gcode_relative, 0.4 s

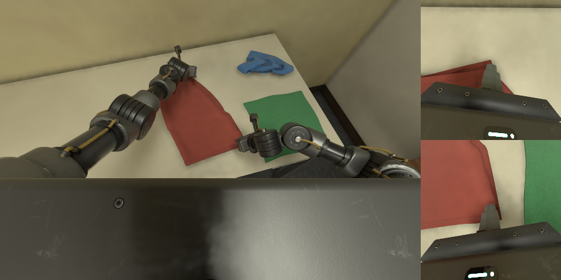R 424 -135 183, 46 21 -87, 41 -91 0, 0. L 784 112 195, 67 -6 -74, -9 -100 0, 0. Base. Head 0 66. Camera 110 -1 877, 41 0 -91, 0 -100 0

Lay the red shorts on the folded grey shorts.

T1 G91 G1 X10.1 Y-5.1 Z5.3
T2 G91 G1 X0.3 Y-7.7 Z5.5
